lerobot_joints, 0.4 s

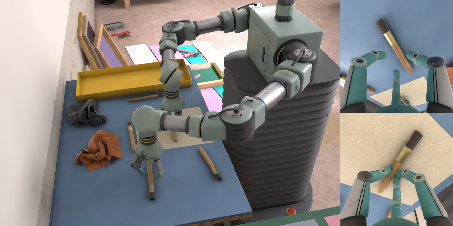R joints 86 4 -98 88 -123 98 54, 470 56 25, 0 0 -100, -100 1 0, 9, tips 0 -22 147, 7 5 147, -5 5 147. L joints 87 41 -92 71 -123 102 -4, 595 320 51, 0 0 -100, 100 -4 0, 53, tips 0 35 147, 30 -17 146, -30 -17 146. Torso joints 311. Base. Camera 619 1151 961, -10 -78 -62, -98 16 -5
{"right_j1.pos": 86.2, "right_j2.pos": 4.4, "right_j3.pos": -98.0, "right_j4.pos": 87.5, "right_j5.pos": -123.3, "right_j6.pos": 97.8, "right_j7.pos": 54.1, "right_grip.pos": 6, "right_thumb_x.pos": 0.0, "right_thumb_y.pos": -22.0, "right_thumb_z.pos": 147.0, "right_index_x.pos": 7.0, "right_index_y.pos": 4.8, "right_index_z.pos": 146.5, "right_middle_x.pos": -4.8, "right_middle_y.pos": 4.7, "right_middle_z.pos": 147.2, "left_j1.pos": 86.5, "left_j2.pos": 40.9, "left_j3.pos": -92.1, "left_j4.pos": 71.4, "left_j5.pos": -123.1, "left_j6.pos": 102.2, "left_j7.pos": -3.7, "left_grip.pos": 37, "left_thumb_x.pos": 0.0, "left_thumb_y.pos": 34.9, "left_thumb_z.pos": 146.6, "left_index_x.pos": 29.6, "left_index_y.pos": -17.1, "left_index_z.pos": 146.2, "left_middle_x.pos": -29.6, "left_middle_y.pos": -17.1, "left_middle_z.pos": 146.4, "t1.pos": 310.7, "forward.pos": 0.0, "left.pos": 0.0, "turn_left.pos": 0.0}

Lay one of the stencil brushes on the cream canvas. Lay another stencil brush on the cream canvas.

{"right_j1.pos": 85.7, "right_j2.pos": 4.4, "right_j3.pos": -98.3, "right_j4.pos": 87.5, "right_j5.pos": -124.0, "right_j6.pos": 97.1, "right_j7.pos": 54.2, "right_grip.pos": 0, "right_thumb_x.pos": 0.0, "right_thumb_y.pos": -14.6, "right_thumb_z.pos": 144.6, "right_index_x.pos": -0.9, "right_index_y.pos": -0.7, "right_index_z.pos": 141.5, "right_middle_x.pos": 3.1, "right_middle_y.pos": -1.8, "right_middle_z.pos": 141.2, "left_j1.pos": 86.1, "left_j2.pos": 40.7, "left_j3.pos": -92.0, "left_j4.pos": 70.8, "left_j5.pos": -123.0, "left_j6.pos": 101.8, "left_j7.pos": -3.9, "left_grip.pos": 37, "left_thumb_x.pos": 0.0, "left_thumb_y.pos": 35.0, "left_thumb_z.pos": 146.5, "left_index_x.pos": 29.8, "left_index_y.pos": -17.1, "left_index_z.pos": 146.2, "left_middle_x.pos": -29.8, "left_middle_y.pos": -17.1, "left_middle_z.pos": 146.3, "t1.pos": 310.7, "forward.pos": 0.1, "left.pos": 0.0, "turn_left.pos": 0.0}
